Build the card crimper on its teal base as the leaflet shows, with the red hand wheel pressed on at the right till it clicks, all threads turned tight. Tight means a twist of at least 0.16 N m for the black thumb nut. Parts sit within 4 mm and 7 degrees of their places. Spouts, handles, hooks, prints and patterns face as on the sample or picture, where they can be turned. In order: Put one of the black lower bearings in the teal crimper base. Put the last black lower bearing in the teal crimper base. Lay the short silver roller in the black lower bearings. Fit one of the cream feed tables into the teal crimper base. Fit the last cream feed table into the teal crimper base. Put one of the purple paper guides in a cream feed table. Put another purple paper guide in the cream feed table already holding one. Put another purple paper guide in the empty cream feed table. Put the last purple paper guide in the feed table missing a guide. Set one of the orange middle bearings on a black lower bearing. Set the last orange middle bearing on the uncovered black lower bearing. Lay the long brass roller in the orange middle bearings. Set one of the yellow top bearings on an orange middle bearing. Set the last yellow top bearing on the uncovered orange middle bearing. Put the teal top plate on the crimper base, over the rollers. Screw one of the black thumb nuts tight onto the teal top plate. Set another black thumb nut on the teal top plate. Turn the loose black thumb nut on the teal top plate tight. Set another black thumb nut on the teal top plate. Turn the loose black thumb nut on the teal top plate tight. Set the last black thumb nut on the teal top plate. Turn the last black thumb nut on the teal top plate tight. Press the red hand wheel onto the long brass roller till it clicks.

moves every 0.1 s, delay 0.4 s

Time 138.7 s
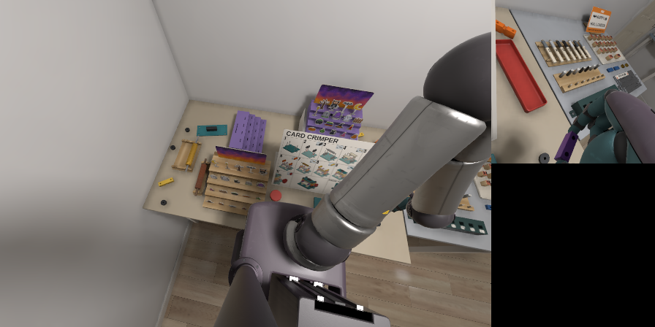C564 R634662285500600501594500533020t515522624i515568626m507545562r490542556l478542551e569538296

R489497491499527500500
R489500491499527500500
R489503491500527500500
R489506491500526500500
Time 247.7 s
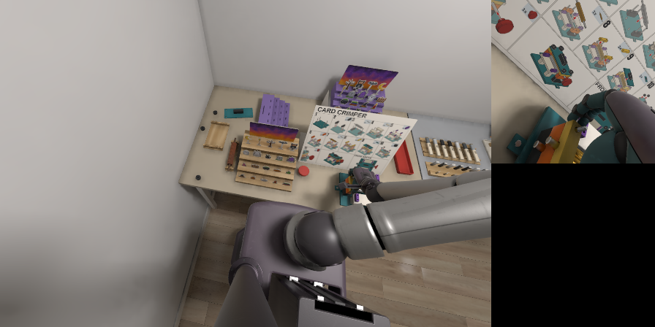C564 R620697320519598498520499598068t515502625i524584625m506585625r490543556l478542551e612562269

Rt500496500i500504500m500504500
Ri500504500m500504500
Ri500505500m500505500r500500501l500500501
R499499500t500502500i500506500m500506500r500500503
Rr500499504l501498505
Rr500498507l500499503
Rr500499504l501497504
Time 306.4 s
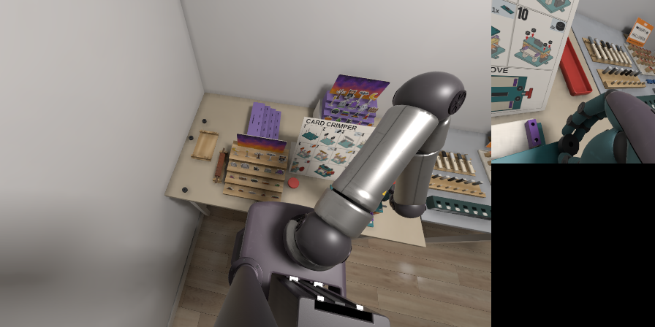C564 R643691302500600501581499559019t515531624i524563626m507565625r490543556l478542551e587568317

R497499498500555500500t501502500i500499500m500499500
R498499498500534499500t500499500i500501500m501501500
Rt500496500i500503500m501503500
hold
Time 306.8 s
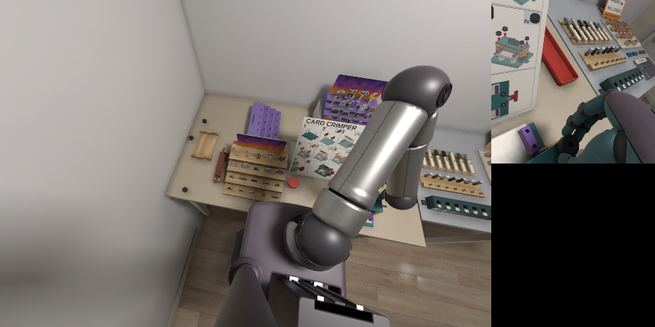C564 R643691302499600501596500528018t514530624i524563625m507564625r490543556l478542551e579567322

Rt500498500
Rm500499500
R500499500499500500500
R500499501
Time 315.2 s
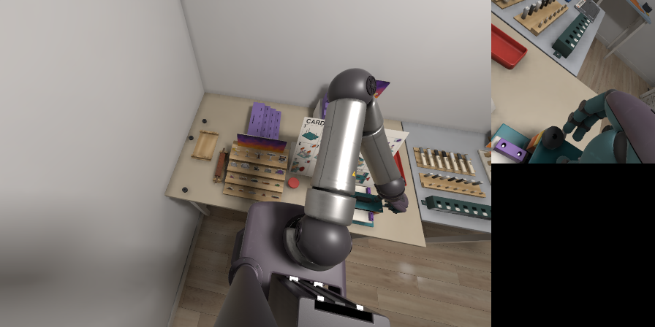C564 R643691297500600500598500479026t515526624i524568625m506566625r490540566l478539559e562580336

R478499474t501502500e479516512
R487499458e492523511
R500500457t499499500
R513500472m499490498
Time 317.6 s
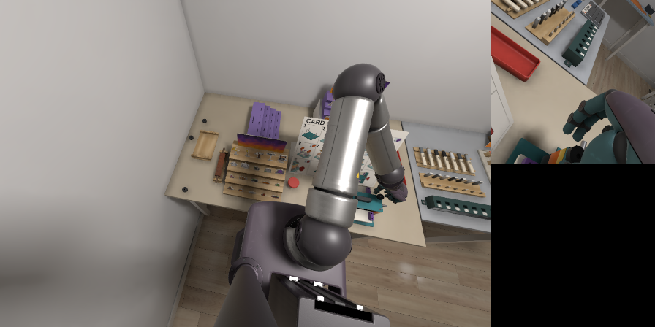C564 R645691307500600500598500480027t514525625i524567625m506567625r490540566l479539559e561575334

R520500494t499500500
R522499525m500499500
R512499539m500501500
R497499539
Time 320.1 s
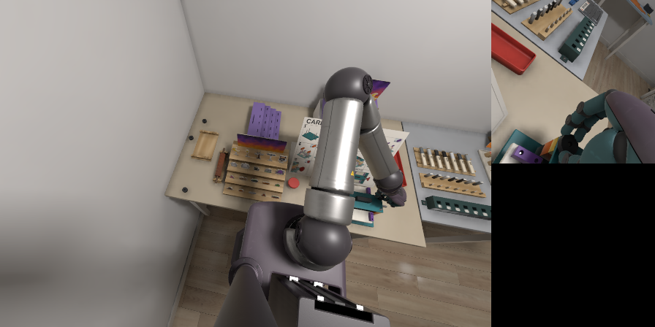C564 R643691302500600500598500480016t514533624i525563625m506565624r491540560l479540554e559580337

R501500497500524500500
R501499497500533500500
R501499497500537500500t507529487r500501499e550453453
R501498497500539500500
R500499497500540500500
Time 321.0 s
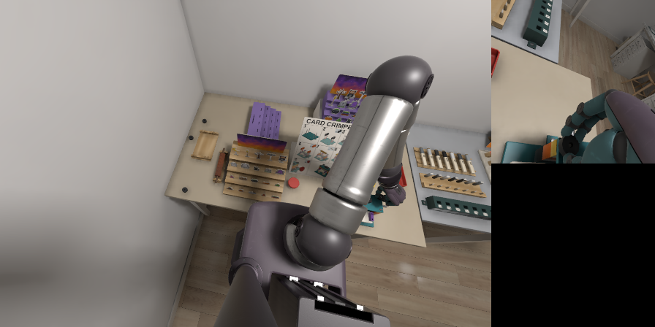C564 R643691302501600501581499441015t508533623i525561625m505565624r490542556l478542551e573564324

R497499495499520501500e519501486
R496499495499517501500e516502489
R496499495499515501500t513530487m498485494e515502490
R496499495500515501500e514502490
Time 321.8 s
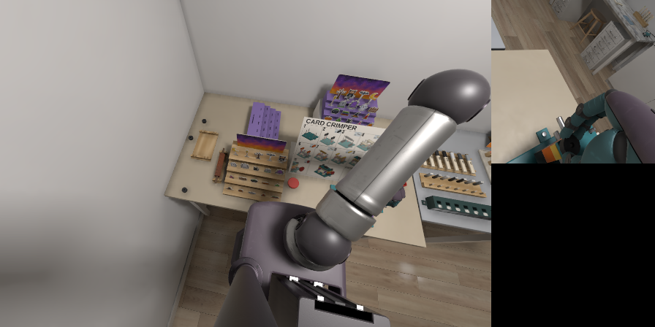C564 R643691302501600500538500408014t511534623i525559625m506567624r490543556l478542551e588562311

hold
Rt511523491i497490496m500489496
Rt504508498i499497499m500496499
Rt499499500i500501500m500501500
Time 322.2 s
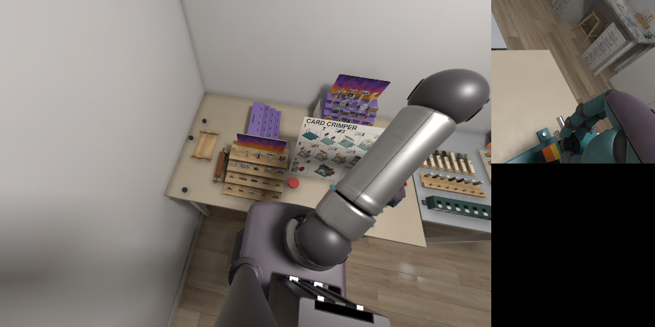C564 R644691303501600500541500409014t512534623i525559625m505567624r490543556l478542551e588562312

Rt500497500i500503500m500503500
Rt500495500i500505500m500505500
Rt503492500i500509500m501507500r500500503l500499503
Rt503493500i498509500m501503500r500499503
Rt503496500i498505500m501497500r500498507l501498506
Ri499501500r500499503l501499503
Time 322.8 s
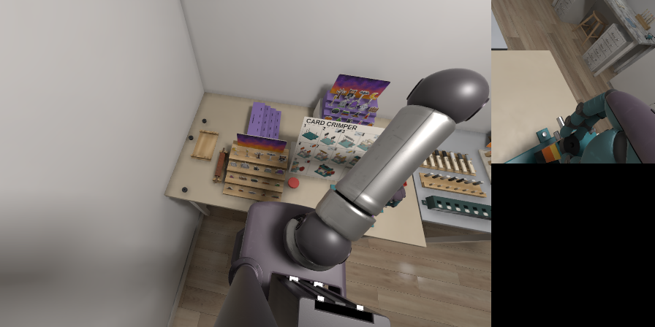C564 R643691303501600500542500409019t511531624i526561625m505568625r490543556l478542551e588562312

Ri500499500
Rr500500502l500500502
hold
hold
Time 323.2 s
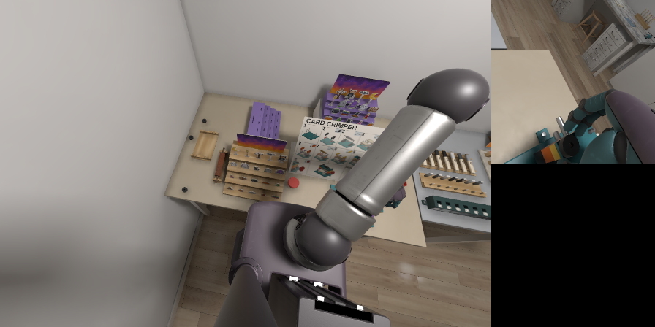C564 R643690303501600500541500409033t514524624i524571625m506573625r490541560l478540554e588562312

R499493499r500500502l500500502
R496487500500499500500r500500502
R481483504500493500500
R464484509500486500500r500499501l501500501
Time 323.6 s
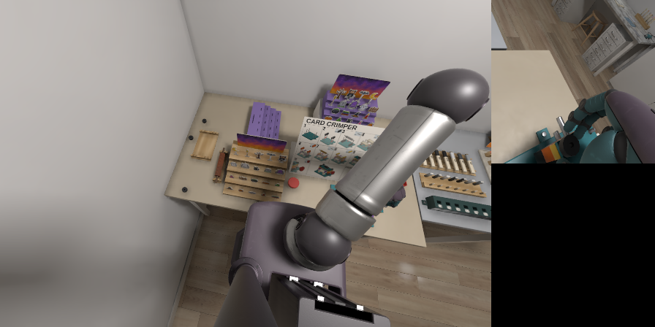C564 R643691303501600500541500409031t515524624i524570625m506569625r490541563l478539558e588562312

R448486514500480500500
R439487516500476500500e449475508
R434488517500474500500e444476508
R433488517500473500500e442478506
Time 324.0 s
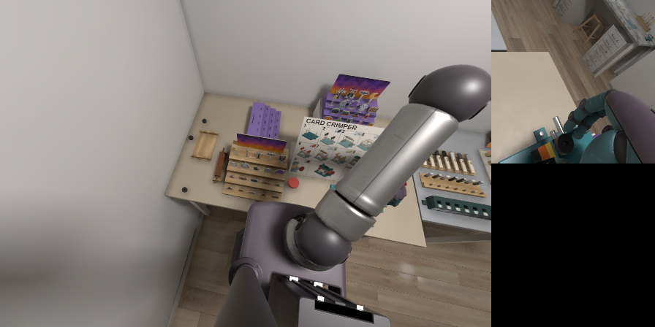C564 R639687304501600500546500411031t515524624i524570625m506569625r490541565l478539559e584558311

R432489517500473500500
R433489517500473500500
R433489517500473500500
R433489517500474501500
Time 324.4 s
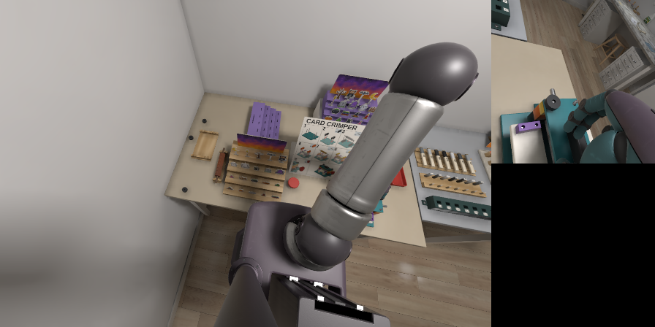C564 R623683309501600500565500424031t515524624i524570625m506569625r490540566l479539560e572552313

R433489517500473501500
R433489517500473501500e455485483
R434490517500473500500
R434491516500473500500
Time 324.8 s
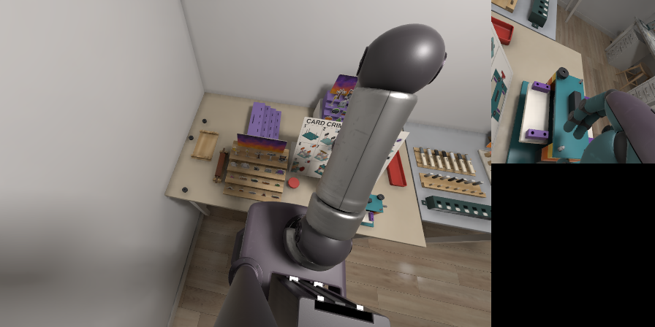C564 R603680315501600500584499446031t515524624i524570625m506569625r490540566l479539560e555546313

R433492514500473500500
R434493512500473500500
R433495511500473501500
R434496510500473501500
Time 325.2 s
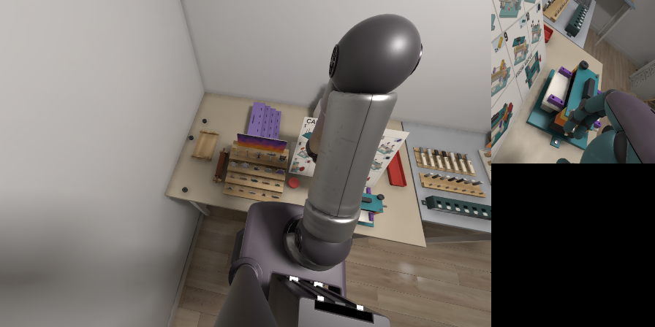C564 R582677321501600500596499472031t515524624i524570625m506569625r490540566l479539560e541541309

R433498509500473501500
R433499508500473500500e473499488
R433501506500473500500e472501490
R433502505500473500500e472503492
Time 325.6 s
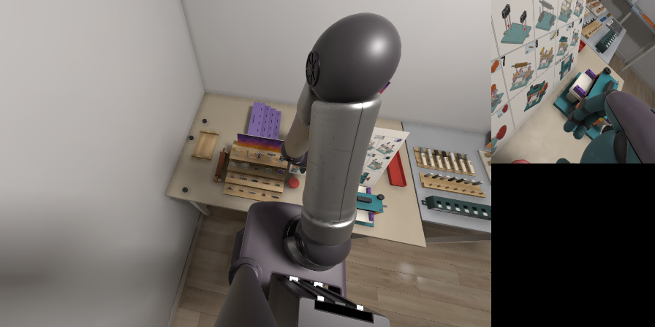C564 R562675325501600500600499500031t515524624i524570625m506569625r490540566l479539560e531538303

R433504504500473501500e473505494
R433505503500473501500
R433507501500474501500
R432508500500473501500
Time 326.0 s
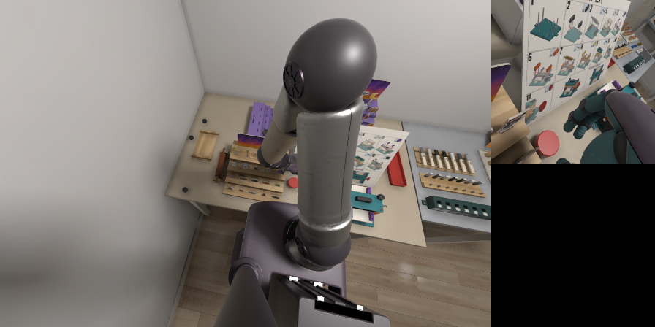C564 R541675328501600500596499529031t515524624i524570625m506569625r490540566l479539560e523537300

R432510498500473500500
R432511497500473500500
R433513495500473500500
R433514494500473501500e468516498
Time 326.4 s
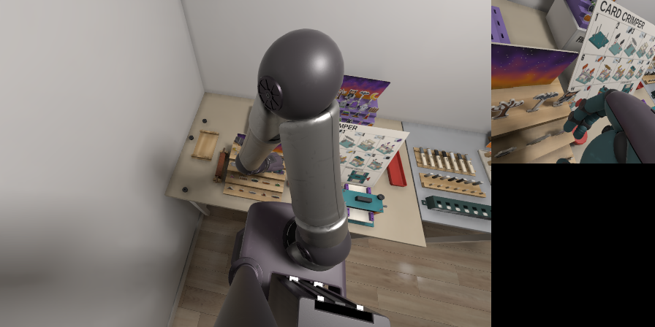C564 R520676330500600500584499554031t515524624i524570625m506569625r490540566l479539560e515539298

R432515493500473501500e468518497
R432516492500473501500e468519497
R432518491500473501500e468521498
R432519490500473500500e469523498
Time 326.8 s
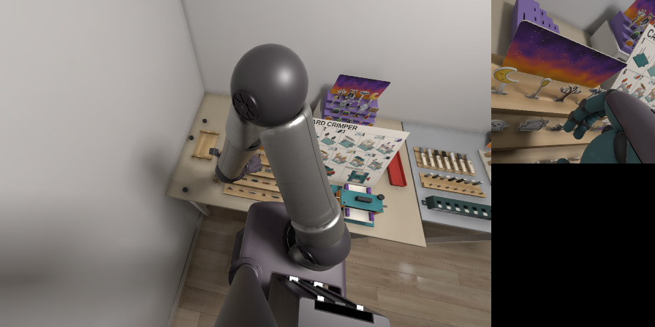C564 R499680329501600500565499576031t515524624i524570625m506569625r490540566l479539560e507543298

R432519490500473500500e470524498
R432519490500473500500e471524497
R432519490500473501500
R432519490500473501500
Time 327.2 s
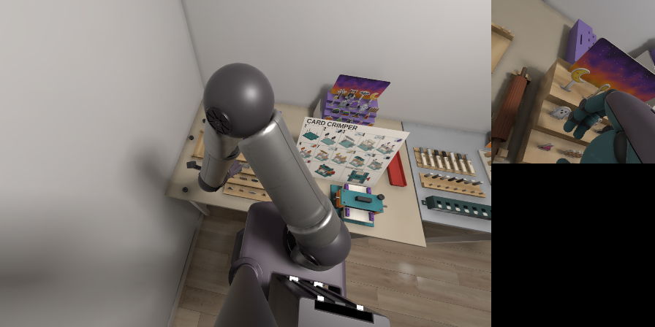C564 R478685327500600500540500591031t515524624i524570625m506569625r490540566l479539560e497549298

R432519490500473501500
R433518490500474501500
R435518490500475501500
R440517491500476501500
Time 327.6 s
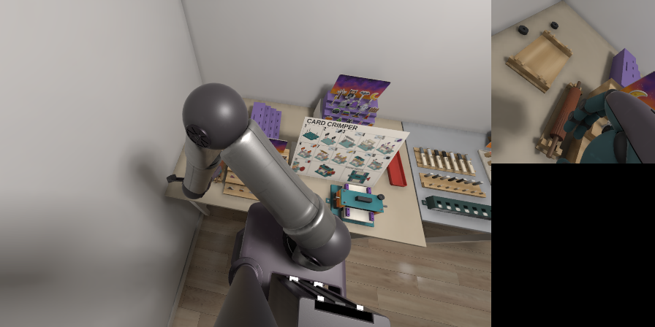C564 R457691325501600500513500599031t515524624i524570625m506569625r490540566l479539560e488556297

R451513493500480500500
R465509495501485500500
R479505496
hold
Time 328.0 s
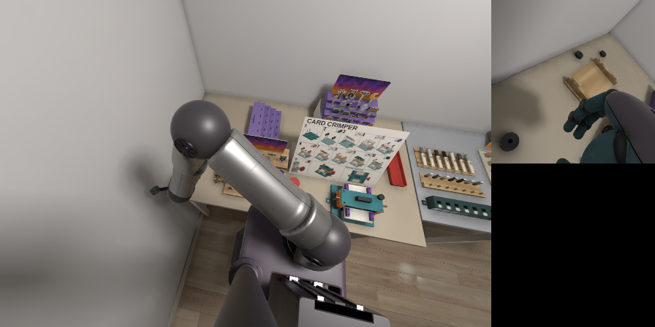C564 R436697322501600500485500599031t515524624i524570625m506569625r490540566l479539560e481564297

R497500499500499501500
hold
hold
hold
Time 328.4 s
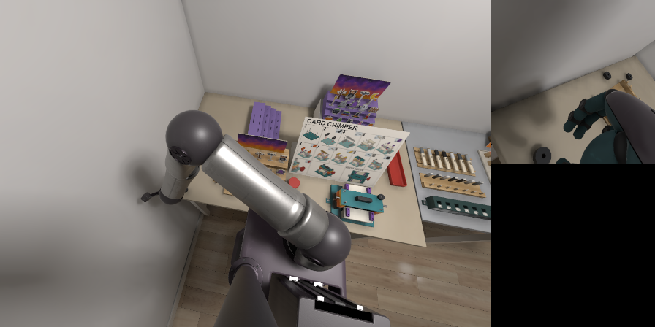C564 R425700320501600500470500595031t515524624i524570625m506569625r490540566l479539560e477570297

hold
hold
hold
R503500500
hold
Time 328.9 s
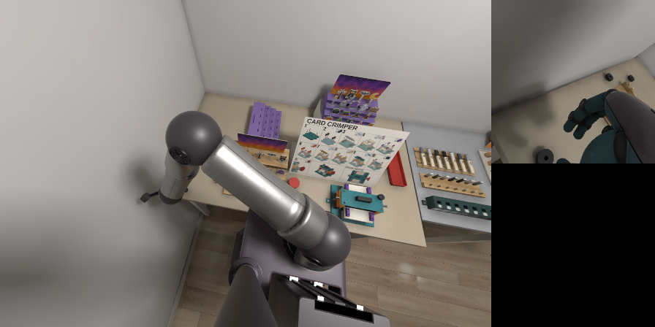C564 R425701320500600500469500595031t515524624i524570625m506569625r490540566l479539560e477570297

hold
hold
R501499499
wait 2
R501503498t500498500i500502500m500502500
R501509497
R501519496
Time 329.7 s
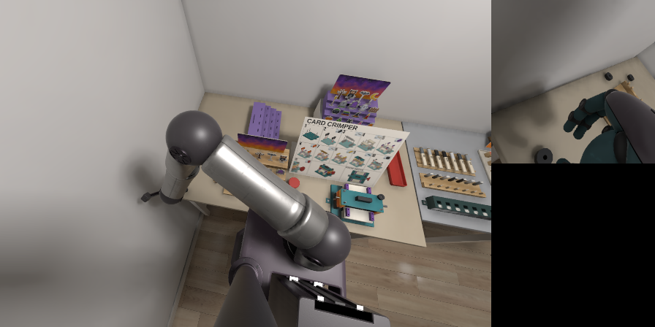C564 R425701321500600500469500595031t515524624i524570625m506569625r490540566l479539560e477570297

R501528495500499500500
R501531495
R501530496
R501524497e489521498
R501518498
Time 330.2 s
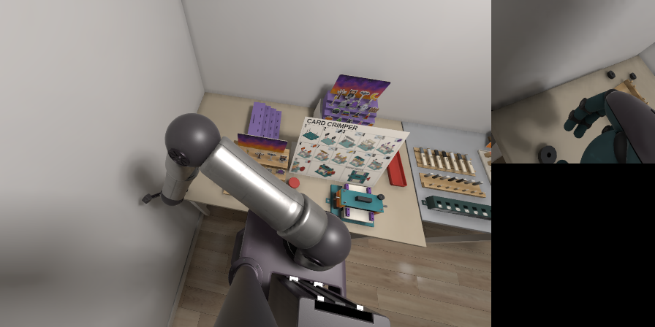C564 R425704320500600500469500595035t515522624i524571625m506571625r490540566l479539560e475572297

R501511499
hold
hold
hold
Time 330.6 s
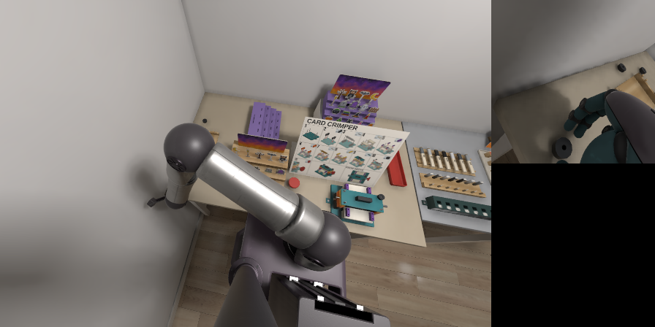C564 R425713319500600500469500595035t515522624i524572625m506571625r490540566l479539560e472580297

R501499499
hold
Rt500504500i500496500m500496500
hold
Ri500496500m500496500
Rt500503500i500496500m500496500
Rt500503500i500496500m500496500
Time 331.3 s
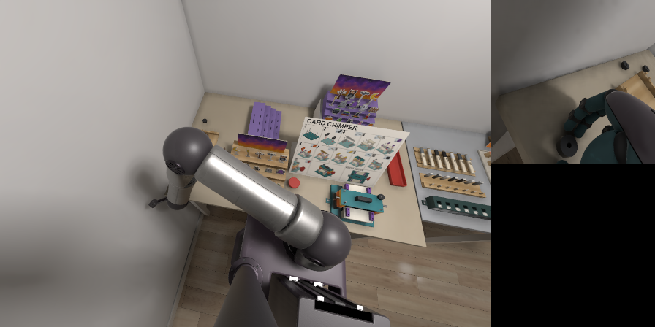C564 R425715319500600500469500595035t515522624i524572625m506571625r490540566l479539560e471582297

Ri500496500m500496500
Rt500503500i500496500m500496500
Rt500503500i500496500m500496500
Rt500499500i499500500m500496500
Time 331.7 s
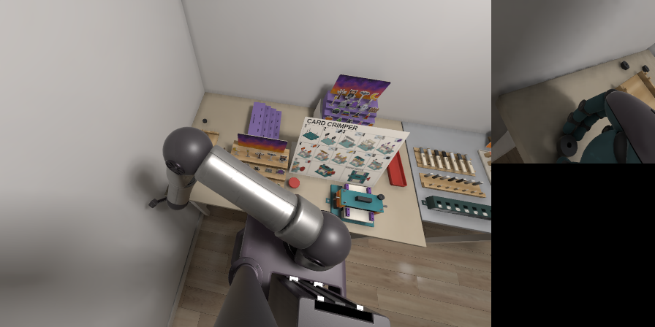C564 R425715319500600500469500595026t515526624i524567625m506567625r490540566l479539560e471582297

Rt501503500i499499500m500500499
Rt501508498i499497499m500499499r500500498l500500498
Rr500500497
Rt500505499r500500497l500500497
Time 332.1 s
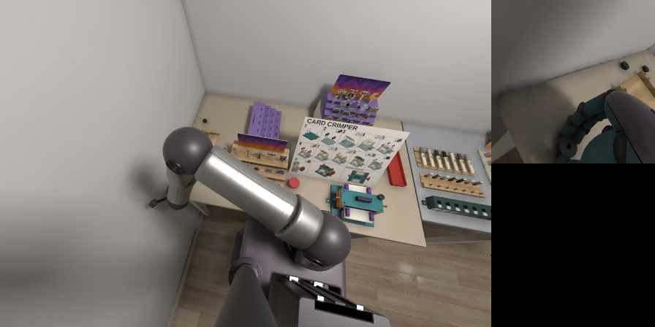C564 R425715319500600500469500595020t515527624i524563626m506562625r490540566l479539560e471582297

Rt500505499m500497499r500500497
Ri499496499r500500497l501501498
Rt501507499i499495499m500496499r500500497l501501498
Rr500500497l500501498
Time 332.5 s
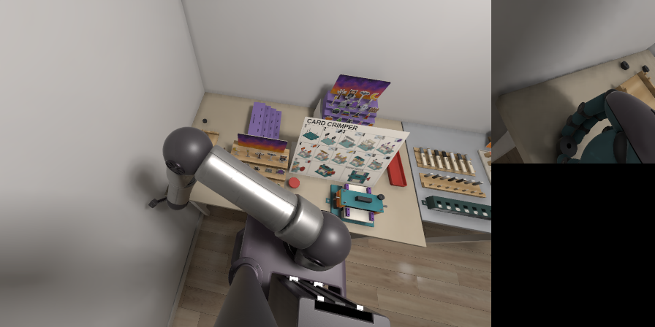C564 R425715319500600500469500595019t515529624i524563626m506562625r490540564l479539558e471582297

Rr500501498l500500498
hold
R501499499t501508498r499501499l500501498
R501493499
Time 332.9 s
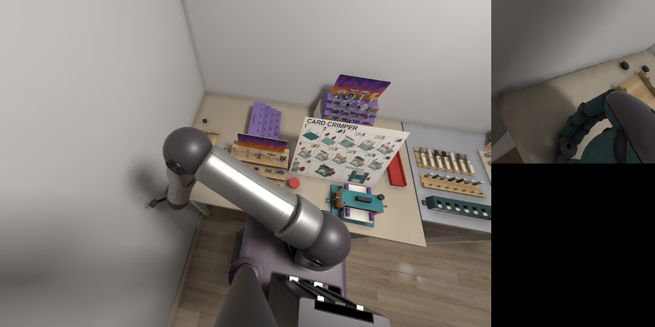C564 R425715319500600500469500595019t515528624i524563625m507562625r490540560l479540555e471582297

R503486500r500501499
R510473504500502501500
R521464509500503500500
R535459516500506500500r499501499l500500499
R548459521500507500500
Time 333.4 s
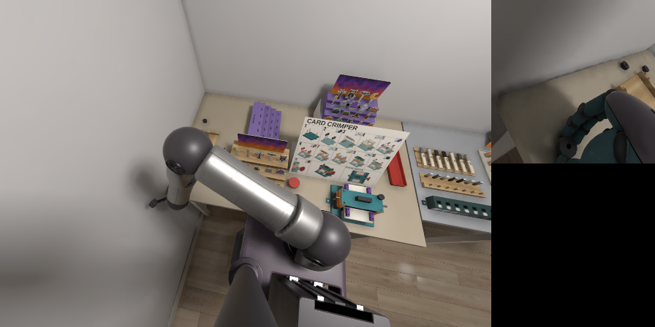C564 R425715319500600500469500595019t515528624i524563626m507561625r490541558l478541553e471582297

R557461526500509500500
R561463527500509500500
R562463528500509500500
R562464528500509500500t501509498
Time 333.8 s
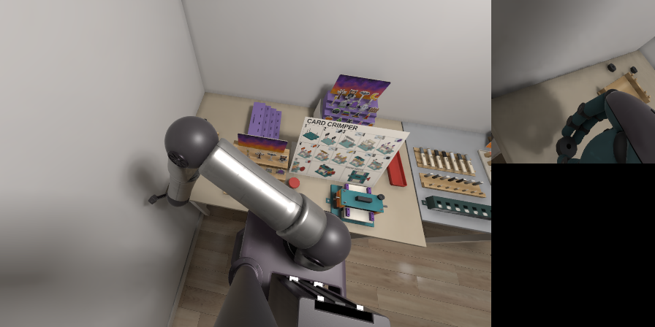C564 R430706321500600500471500596019t515528624i524563626m507561625r490542557l478541552e476573298

R562463528500509500500r500501499
R562464527500510500500
R563463527500510499500
R563464527500510499500
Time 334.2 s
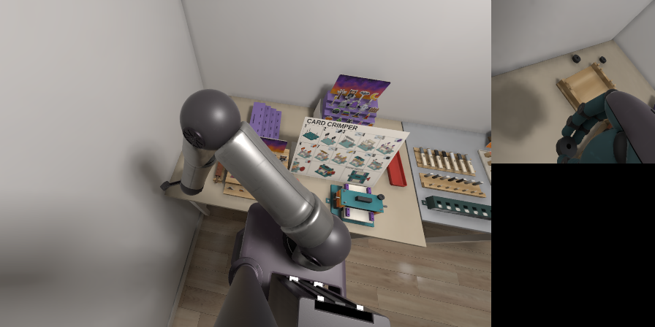C564 R447694329500600500480500598019t515528624i524563626m507561625r489542557l478541552e487560300

R562463527500509499500
R563463527500509500500
R563463527500509500500
R564464526500510500500
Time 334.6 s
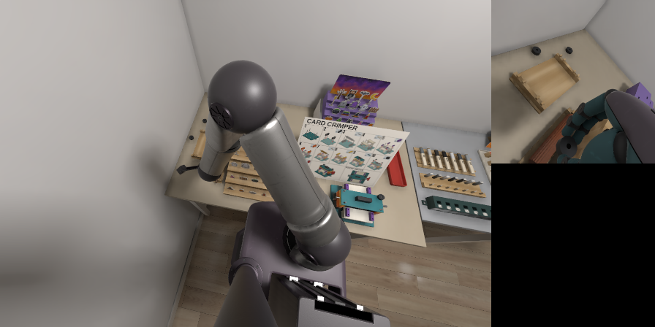C564 R466683338500600500490500600019t515529624i524563626m507562625r490543556l478541551e500548300

R565466524500510500500
R566467522500510500500
R568469519500511500500
R569471516500511500500
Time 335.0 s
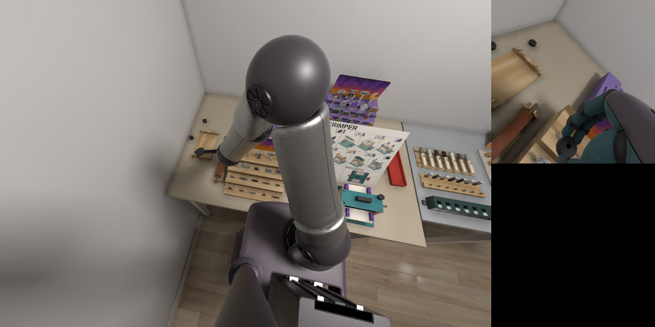C564 R485672346500600500500500600019t515529624i524563626m507562625r490543556l478541551e513539296

R571474511500512500500
R573477507500512500500
R575480502500512500500
R576484498500512500500
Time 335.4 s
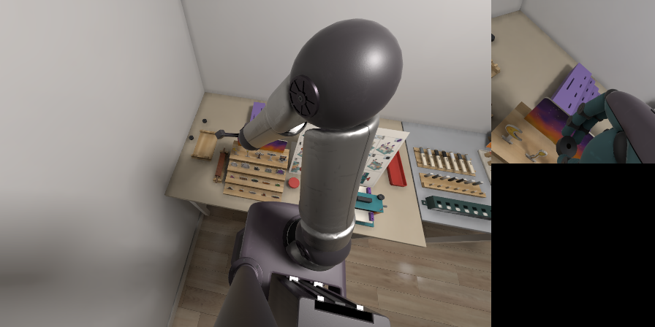C564 R505662354500600500511500599019t515529624i524563626m507562625r490543556l478541551e524532289

R576488492500512499500
R576492487500513499500
R575496482501513499500
R574501477500513500500
